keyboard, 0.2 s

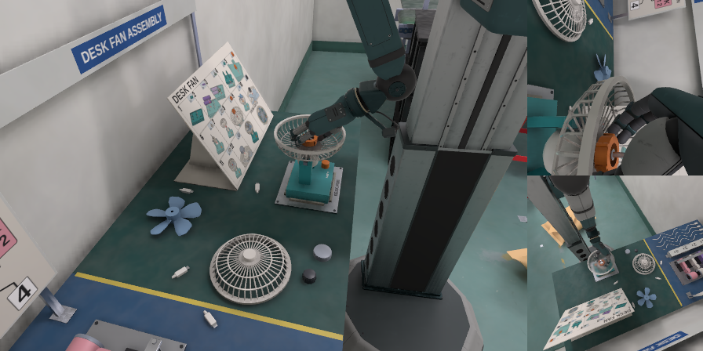R 98 454 697, -29 80 52, -92 -8 -39, 48, tips 15 15 125, 21 78 125, 4 78 125. Base. Camera 608, -2 63 78, 100 4 0

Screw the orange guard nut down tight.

> x17 thumb 0 7 0 index 0 -6 0 middle 0 -6 0
